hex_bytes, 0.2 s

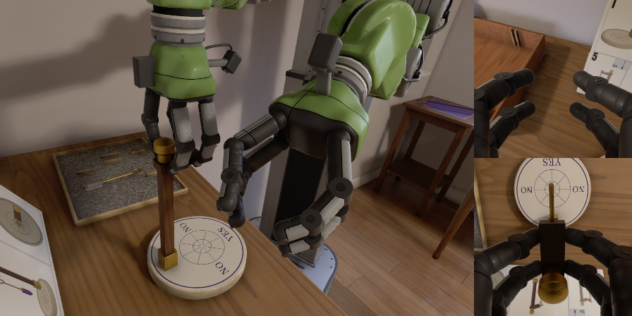R -60 207 357, 0 100 0, 65 0 -76, 18, tips 19 -17 146, 18 17 146, -18 17 146, -18 -18 146. L 37 168 194, -48 54 -70, -83 0 56, 36, tips 18 26 146, 18 -26 147, -18 -26 147, -18 26 147. Camera 430, 5 49 87, 100 -10 0

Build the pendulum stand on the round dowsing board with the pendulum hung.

8067F180B80581076AF898008008008008008008008008008008107FD800800800800800800B65800800800800800800800800800800800800
